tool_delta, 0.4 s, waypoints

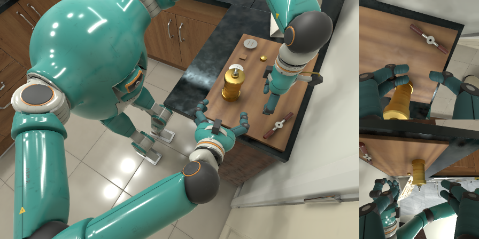R 71 447 241, 31 45 83, -94 1 34, 88, tips 0 -53 146, 12 52 147, -12 52 147. L 211 490 293, 1 100 0, -35 0 -94, 36, tips 0 27 129, 12 -26 131, -12 -26 131. Base. Camera 1407, -10 89 44, 99 11 0

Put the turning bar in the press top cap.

R500500500500500500501t500500500i500500500m500500500 L517527525500500448500t500501500i500500499m500500500
